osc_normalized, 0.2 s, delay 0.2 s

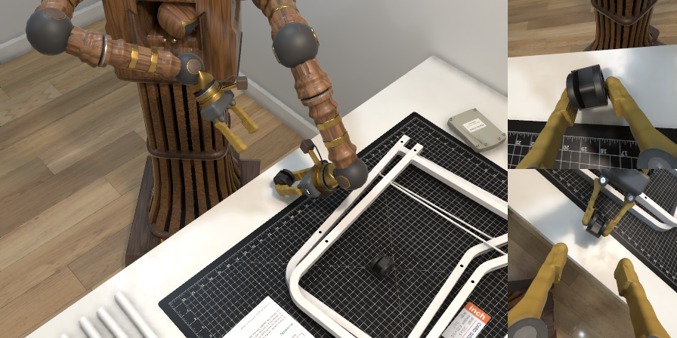R 359 202 893, 28 64 -72, 95 -31 10, 61. L 414 309 791, -39 -62 -68, -85 53 0, 34. Camera 1299 253 1878, -65 -2 -76, -5 100 1

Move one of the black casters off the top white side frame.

[-0.004, 0.035, -0.044, 0.054, 0.024, -0.093, -0.22, 0.004, -0.003, -0.002, 0.000, 0.000, 0.000, 0.55]
